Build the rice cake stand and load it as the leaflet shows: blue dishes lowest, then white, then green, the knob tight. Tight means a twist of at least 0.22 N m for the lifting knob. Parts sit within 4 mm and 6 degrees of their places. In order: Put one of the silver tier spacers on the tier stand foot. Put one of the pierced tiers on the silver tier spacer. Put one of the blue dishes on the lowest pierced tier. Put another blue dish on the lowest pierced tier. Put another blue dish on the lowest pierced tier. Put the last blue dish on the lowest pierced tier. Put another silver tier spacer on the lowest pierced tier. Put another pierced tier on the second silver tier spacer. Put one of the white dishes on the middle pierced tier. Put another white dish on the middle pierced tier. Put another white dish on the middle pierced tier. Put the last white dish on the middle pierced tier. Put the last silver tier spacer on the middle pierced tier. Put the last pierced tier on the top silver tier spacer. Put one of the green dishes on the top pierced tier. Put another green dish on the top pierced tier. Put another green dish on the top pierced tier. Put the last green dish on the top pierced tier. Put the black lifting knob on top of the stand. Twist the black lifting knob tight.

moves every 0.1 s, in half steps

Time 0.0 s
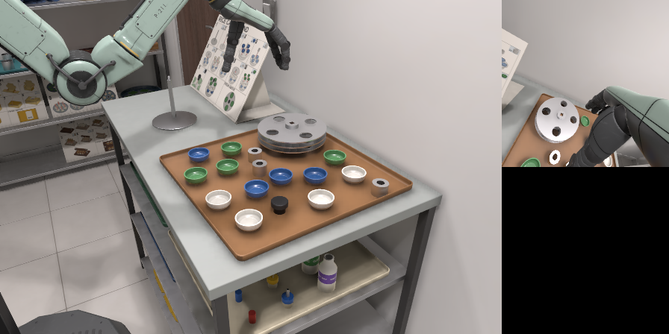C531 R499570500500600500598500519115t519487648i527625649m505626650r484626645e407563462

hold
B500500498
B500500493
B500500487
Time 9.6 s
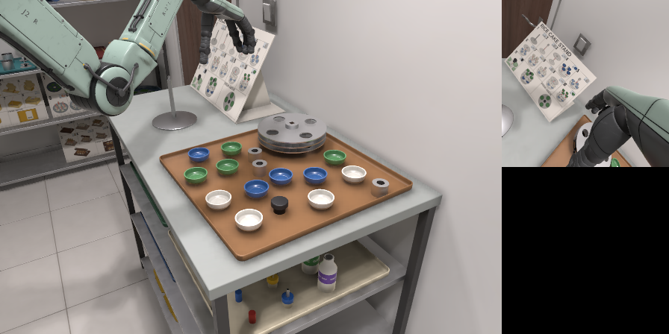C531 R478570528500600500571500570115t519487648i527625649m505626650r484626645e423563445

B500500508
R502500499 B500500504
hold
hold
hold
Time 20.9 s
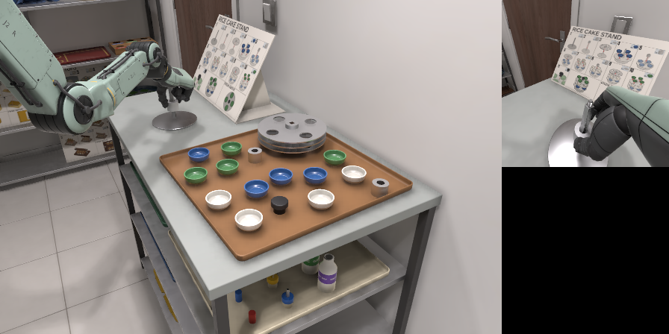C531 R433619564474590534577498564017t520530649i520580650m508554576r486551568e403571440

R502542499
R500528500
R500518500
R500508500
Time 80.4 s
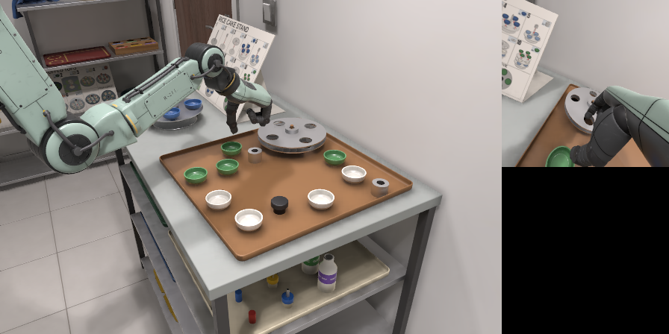C531 R495613504493597524592497539042t520514649i519598650m508553590r487549580e412578416

R585502436503512500500
R586500437503512500500
R584500439503512500500
R583502437503512500500
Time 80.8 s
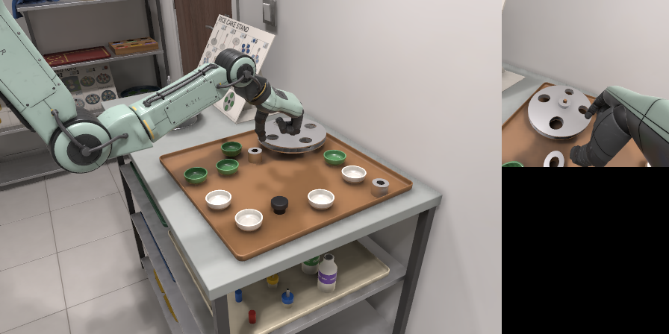C531 R513613490494596527595497530042t520514649i519598650m508553590r487549580e419576414

R586502437504510499500
R586502437503510497500
R586500437502512499500
R583500437503512500500
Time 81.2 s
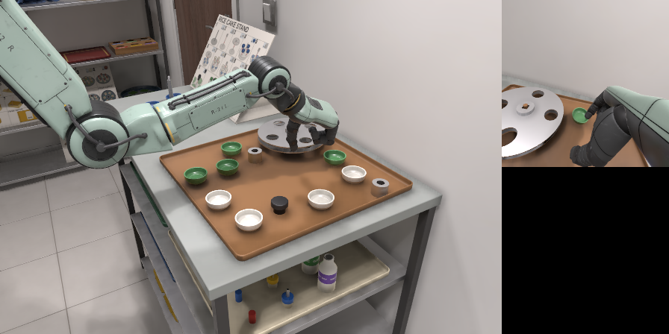C531 R535614475497595531598496522042t520514649i519598650m508553590r487549580e428573413

R583502437503510500500
R584502439502510499500
R584500439502510499500
R584502439502508499500
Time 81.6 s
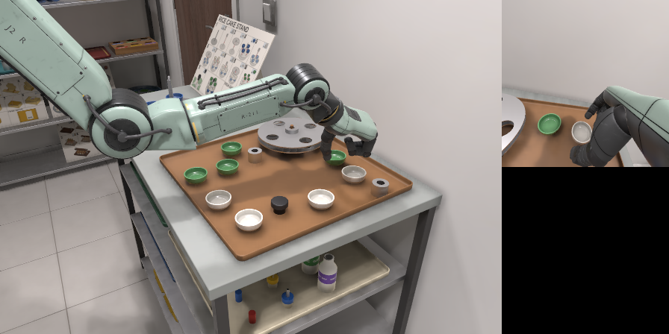C531 R554614461498594533599497515042t520515649i519598650m508553590r487549580e441567411

R581504438502508499500
R572508446502508499500
R560512456502506499500
R540514470502504499500
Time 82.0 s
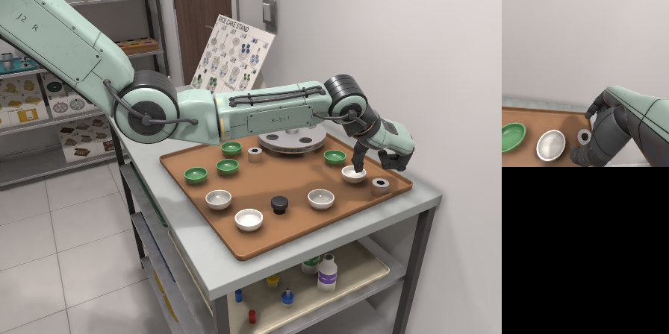C531 R569616450499594535599497511042t520515649i519598650m508553590r487549580e454559408

R523514484500504500500
R508510494
hold
R498502501
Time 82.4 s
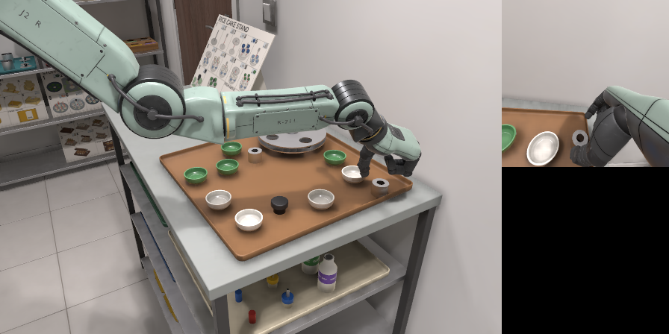C531 R571618449500594535600497509042t520515649i519598650m508553590r487549580e457557407

hold
hold
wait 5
R501500502
hold
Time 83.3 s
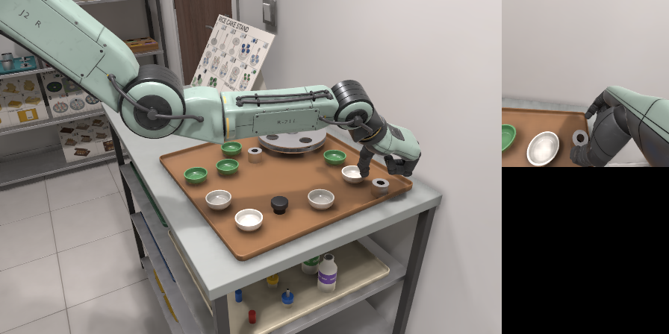C531 R571618449500594534600497509042t520515649i519598650m508553590r487549580e457557407

hold
hold
R499520498t500503500i500498500
R499542498t500506500i500494500
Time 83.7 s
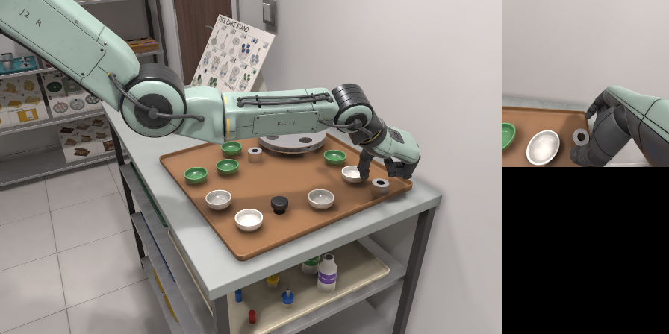C531 R571621449500594534600497509040t520516649i519597650m508553590r487549580e458556407

R499544498t500509500i500491500
R500534500t500511500i501489500
R500518500t500510500i501489500
Rt500510500
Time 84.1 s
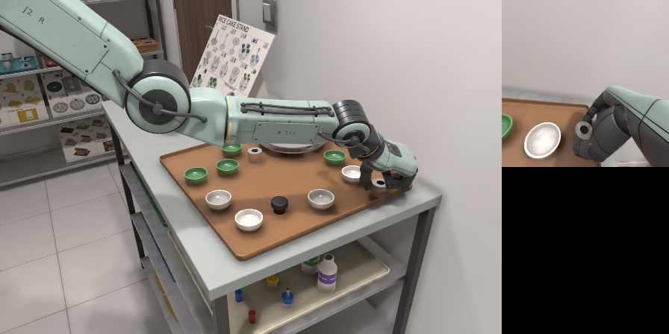C531 R571628449500594535600497509022t520528649i520585650m508553590r487549580e459555408

Rt500502500i500495500
Rt500503500i500496500
Rt500501499i500496499
Rt501507498i501492498m500500497r500500497
Rt501512497i502487497m500499496r500500496
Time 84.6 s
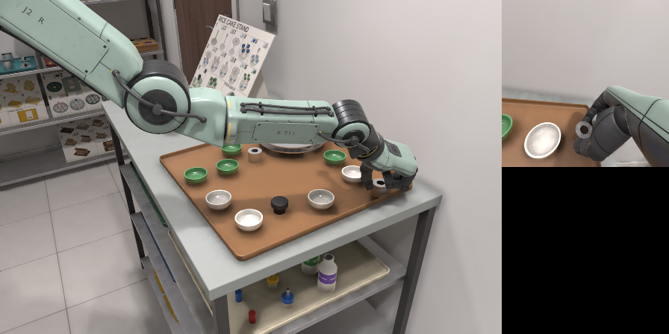C531 R571628449500594534600497509018t520530648i520581650m508553588r487549578e459555408

R500500500t501513497
Rt501513497i502487497m500500496r500500497
Rt501514497m500500496r500500497
R500496500m500500496r500500497
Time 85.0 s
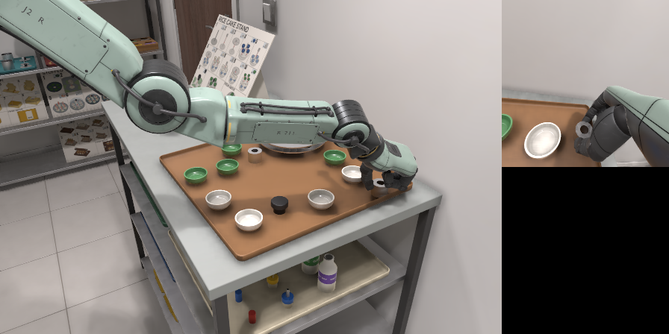C531 R571628449500594534600497509016t519531648i521580650m508552583r487549574e459555408

R498480501m500500496r500500497
R495462504499498498500m500500496r500501497
R481444515499494498500
R466434528500492500500m500501497r500501497
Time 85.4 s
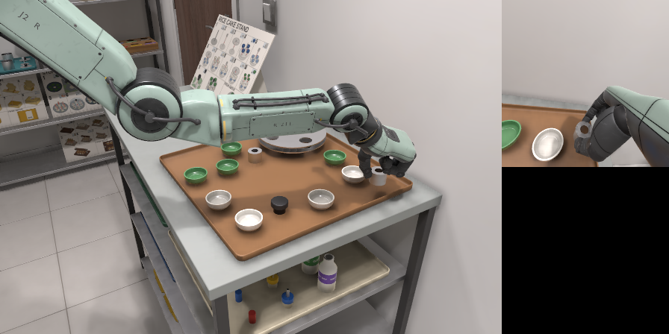C531 R568618451500594534599496512016t519531648i521580650m508552579r487550571e455558408

R447442543500492500500
R432454559501490502500t503513498i501487497m500501498r500501497
R424468568501488502500
R421478570501486502500
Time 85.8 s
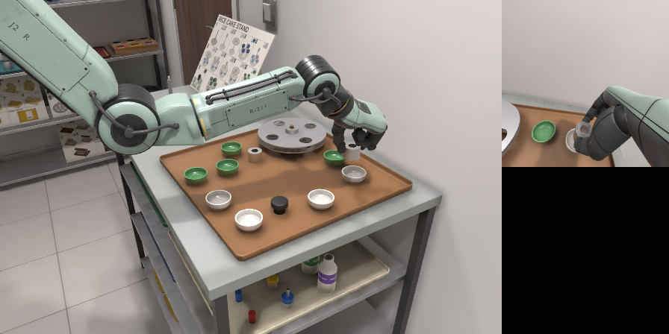C531 R553609464498594534598495519016t520531649i520580650m508553576r487551568e445565410

R418484570501486502500
R418484570500486503500t501511497i502489497m500501499r500501500
R418484570500486503500t501510498i502490498
R419484572501484502500t501509498i501491498
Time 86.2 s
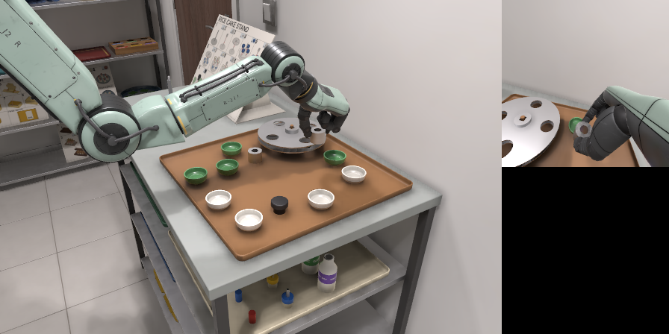C531 R535605479494594533596496528017t520531649i521580650m508554576r487551568e434571413

R419484572501484502500t501510498
R418484570501484502500
R418484570500484500500
R418484570500484500500
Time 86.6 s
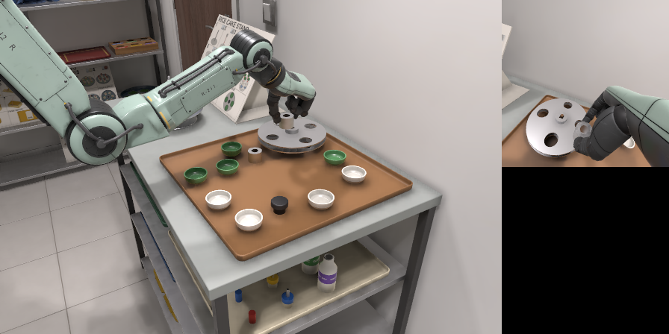C531 R517601494491594532592495539017t520531649i520580650m508554575r487552568e426573416

R418484570500484503500
R419484569500484503500
R421482570501484502500
R419484569501484502500
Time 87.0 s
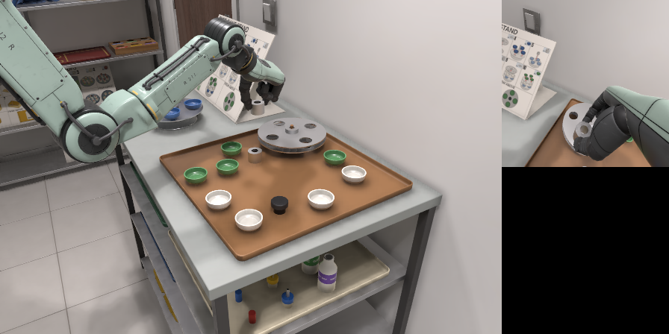C531 R501598507487594531588496548017t520531649i520580650m508554575r487552568e421575420

R419484569501484502500
R419484569501486502500
R419482569501486502500
R419482569500484500500
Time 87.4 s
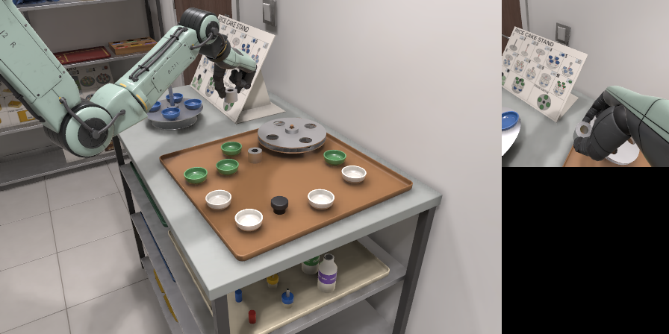C531 R481594524483594529581496559017t520531649i520580650m508554575r487552568e416574425

R419482569500484500500
R419482569501486502500
R419484569501488502500
R419484569501486502500
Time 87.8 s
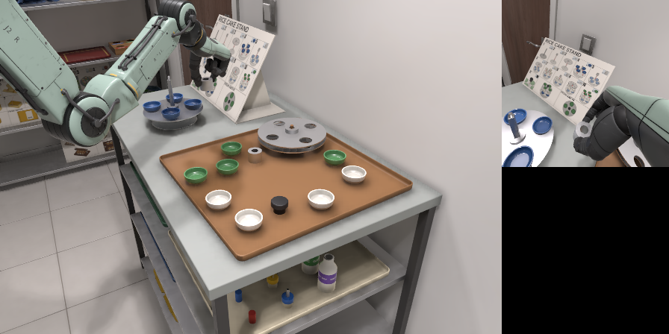C531 R462591539480594527574496567017t520531649i520580650m508554575r487552568e413573432

R419482569500486500500
R421482567500488500500
R421484567501490502500t500509498
R422486566501490502500
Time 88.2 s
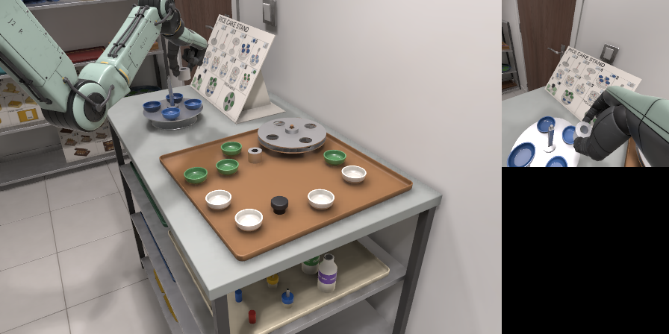C531 R445587555478594525568497573017t520531649i520580650m508554575r487552568e410570440

R430490560500490500500
R441498548500492500500
R460506533
R478510518501498502500
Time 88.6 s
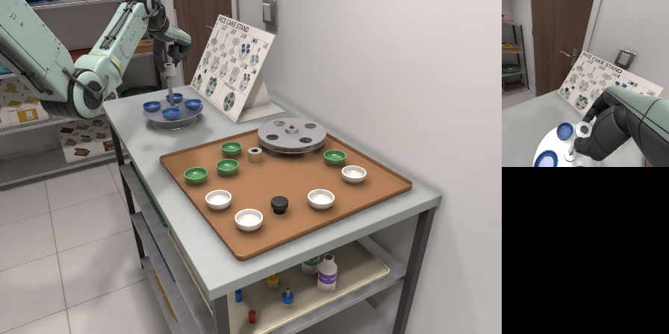C531 R433588564477594524565497576017t519531649i520580650m508554575r487552568e407567447

R489508506
R498502501
hold
hold
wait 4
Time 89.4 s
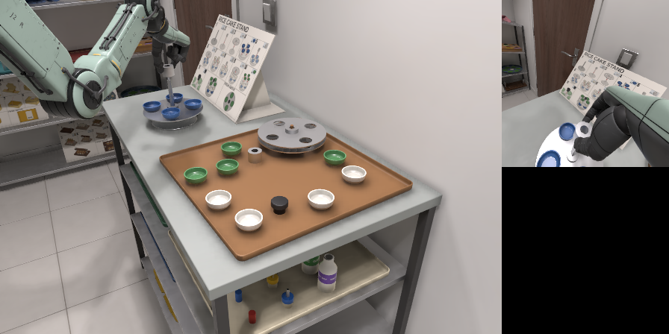C531 R433589565476594524564497577017t519531649i520580650m508554575r487552568e407567448

hold
R499498498
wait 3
R500500500
R501504502
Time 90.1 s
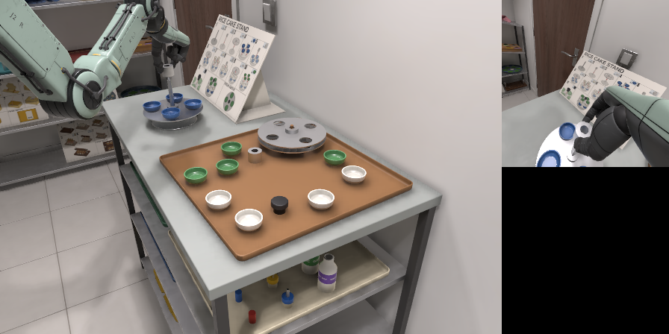C531 R432588564476594524564497577017t519531649i520580650m508554575r487552568e406567447

R503506503501500502500
R501508502
R502510499
R500512500
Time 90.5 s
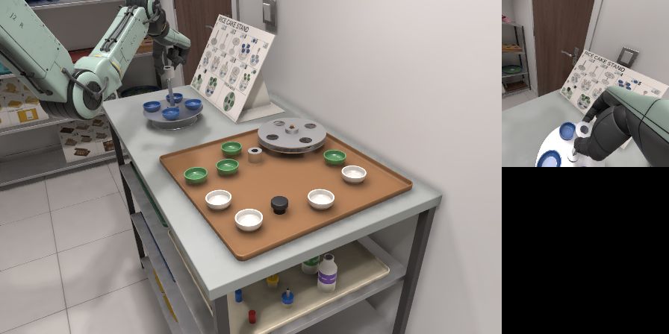C531 R433590565475594524564497577017t519531649i520580650m508554575r487552568e407567447

R500510500
R500510500
R500510500
R500510500
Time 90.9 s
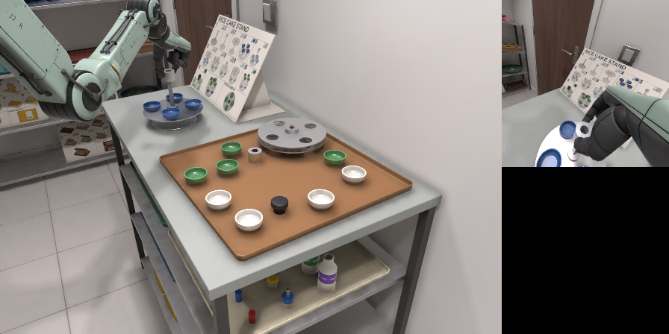C531 R433593565475594524564497577017t519531649i520580650m508554575r487552568e406567447

R500510500
hold
hold
hold
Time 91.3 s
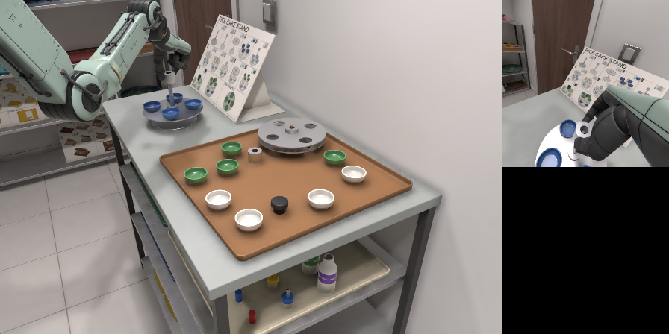C531 R433594565475594524564497577017t519531649i520580650m508554575r487552568e406567446

R500518497
R500538497
R500554500
R500562500
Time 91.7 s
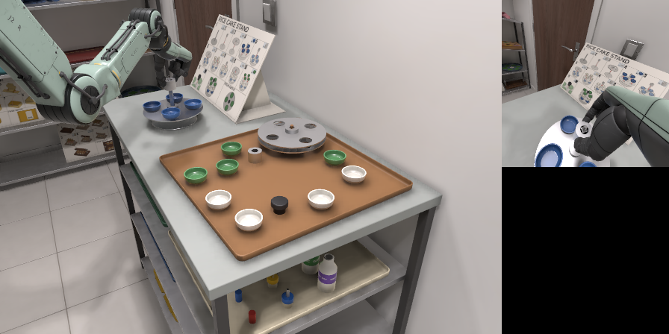C531 R433602565475594524564497577017t519531649i520580650m508554575r487552568e406568445

R499560498
R500550497
R502534499
R502522499
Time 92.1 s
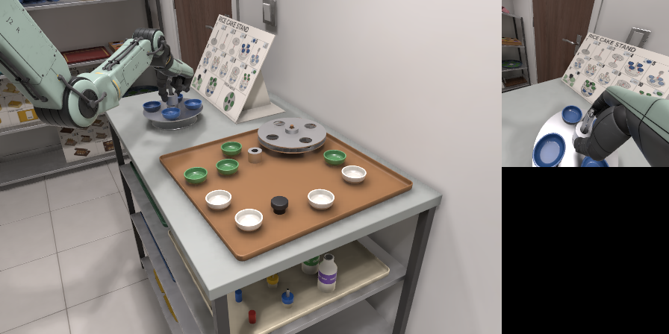C531 R433613565475594524564497577017t519531649i520580650m508554575r487552568e405569443

R500512500
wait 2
R499502498t501508498i501493498
Rt500503500i500497500
Rt500499500i500501500
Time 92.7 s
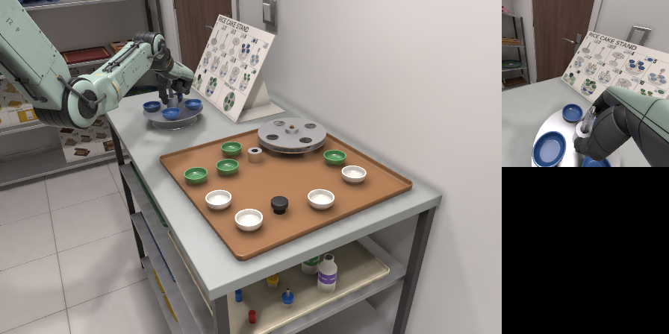C531 R433614565475594525564497577019t519530649i520582650m508554575r487552568e405569443

R500500500
Rt500499500
Rt500499500i500501500
Rt500497500i500503500
Rt500492500i499508500m500499504r500499503
Rt500496500i499505500m500498508r500499506
R502490499t500499500i499501500m500498509r500499506
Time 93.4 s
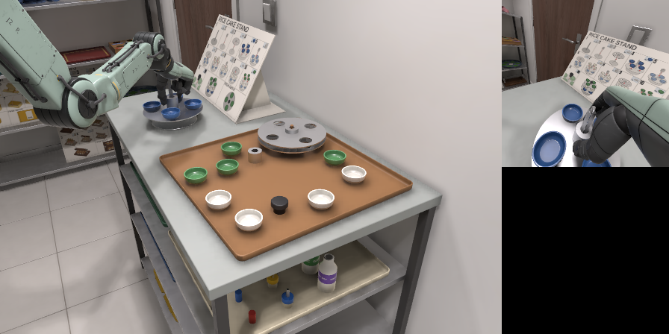C531 R433614565475594524564497577028t519524649i519588650m508553579r487551570e405569443

R502474499t500498500i500502500m500499509r500499507
R518468490500502500500t500494500i500506500m500500506r500499506
R542474479500504500500t500490500i500509500m500500503r500498505
R565486465501506502500t500489500i500510500m500501502
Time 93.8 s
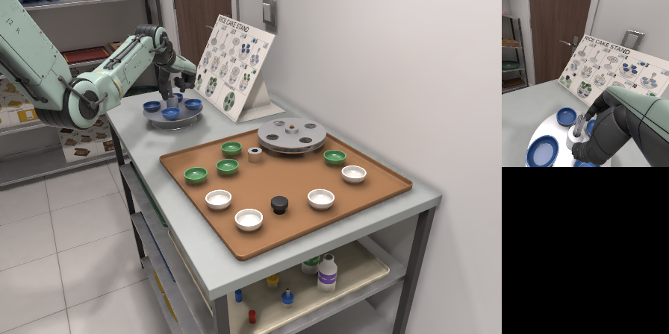C531 R437609562476594525565497576034t519519649i519593650m508552588r487549578e407570442

R583496456500506503500t500489500i500511500
R588502453500508503500t500489500i500511500
R588502453501510502500t500488500i500511500
R587506452501510502500t500488500i500511500
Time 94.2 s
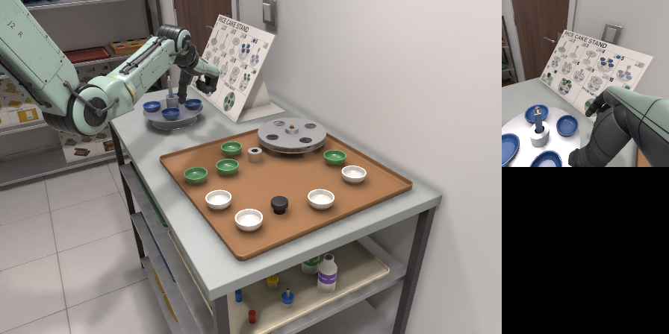C531 R456608553476593527570497571055t519505649i519607650m508553589r487548579e412571437

R589506451501510502500t500488500i500511500
R590506452501512502500t500490500i500510499
R590506452501512502500
R588506453501512502500
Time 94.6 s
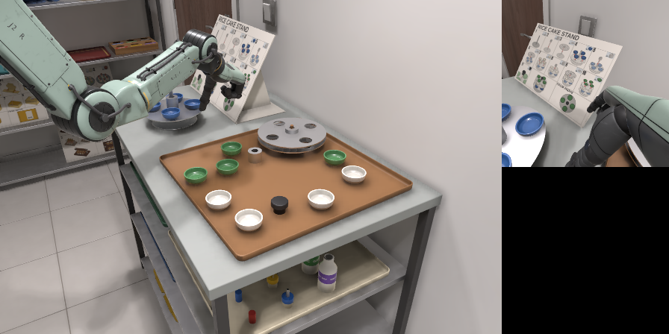C531 R476610542477592530576498565075t519492649i519620650m508553589r487548579e418571433

R588506453501512502500
R587506452500512503500
R587506452501512502500
R590506452501512502500
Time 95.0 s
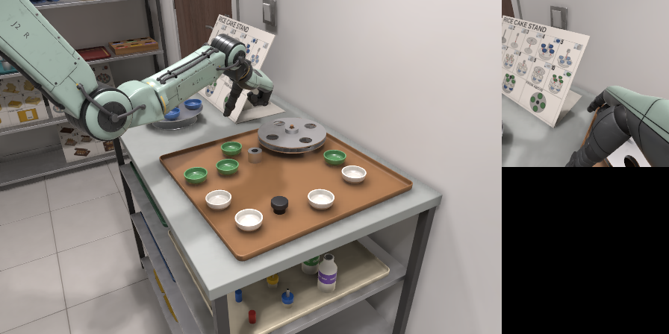C531 R495611532477592533581499558076t519491649i519621649m508553589r487548579e426569431

R588506453501510502500
R588506453501510502500
R586510453500510500500
R575510459500508500500
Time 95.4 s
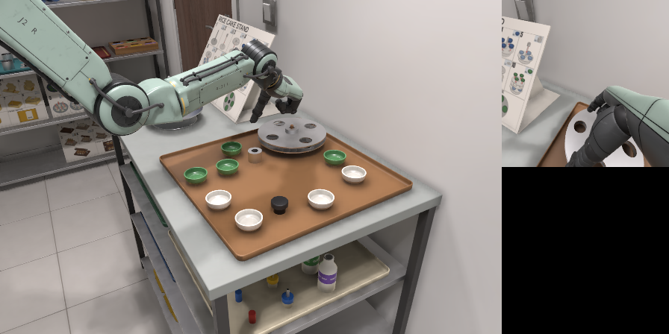C531 R515613521478591536585500552076t519491649i519621649m508553589r487548579e435565429

R560514466500506500500
R543516477500504500500
R524516485
R511510494
